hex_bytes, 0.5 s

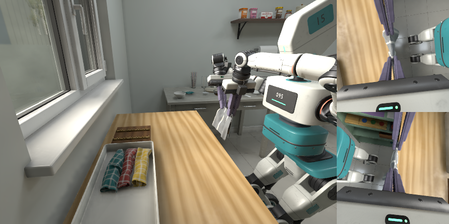R 282 298 890, 5 88 -47, -99 0 -11, 3. L 291 299 791, -3 97 26, 99 0 11, 9. Base. Camera 485, -1 34 94, 100 1 0

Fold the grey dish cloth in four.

8098048078078027F3FDB7F88027FE800800800F49804800A66
